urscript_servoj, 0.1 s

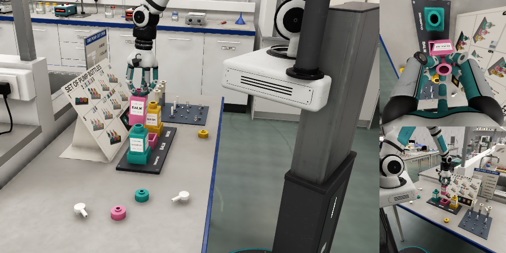R joints -21 31 115 11 31 33, 506 201 225, 2 11 -99, 93 -36 -2, 25, tips 0 -19 145, 20 -7 146, 12 18 146, -12 16 146, -17 -5 145. Torso joints 868. Base. Camera -357 1007 633, 56 -71 -42, -77 -63 4
servoj([-0.3712, 0.5447, 2.0111, 0.1899, 0.5341, 0.5840])
rq_move(215)
set_thumb([0.000, -0.019, 0.145])
set_index([0.020, -0.007, 0.146])
set_middle([0.012, 0.018, 0.146])
set_ring([-0.012, 0.016, 0.146])
set_little([-0.017, -0.005, 0.145])
set_torso([0.868])
set_base([0.000, 0.000, 0.0000])

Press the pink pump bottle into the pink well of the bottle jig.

servoj([-0.3213, 0.5907, 2.0599, 0.2241, 0.4414, 0.5559])
rq_move(239)
set_thumb([0.000, 0.008, 0.127])
set_index([-0.017, 0.010, 0.114])
set_middle([-0.012, -0.015, 0.113])
set_ring([0.015, -0.013, 0.114])
set_little([0.019, 0.002, 0.117])
